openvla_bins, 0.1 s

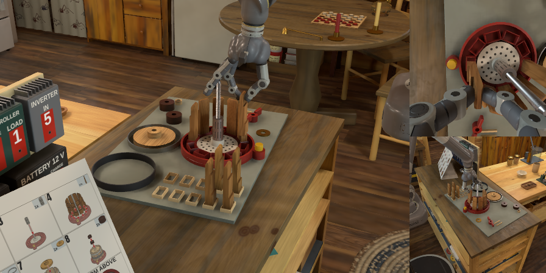R 110 -123 1517, -9 87 48, -94 -23 25, 3, tips 0 -14 175, 30 98 176, 0 13 178, -30 94 176. Base. Camera 806, 1 -89 -46

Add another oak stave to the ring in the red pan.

128 135 132 128 128 128 0 128 128 128 128 128 128 128 128 128 128 128 128 128 128 128
